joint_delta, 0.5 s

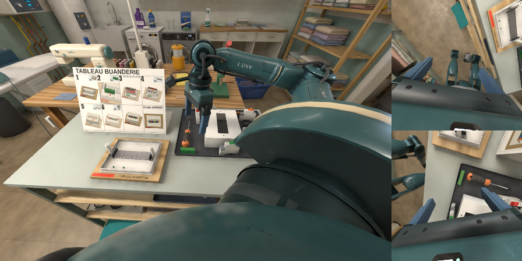R joints 69 80 -57 122 -79 96 -27, 352 -319 184, -1 17 -99, 94 -34 -7, 110. L joints 119 46 -84 116 -60 104 -105, 342 161 327, 0 0 -100, 0 -100 0, 110. Torso joints 365. Base. Head -45 44. Camera 87 -58 497, 51 -51 -70, -71 -71 0

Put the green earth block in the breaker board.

R662440303502460485772500 L495502498506495495501500 T505
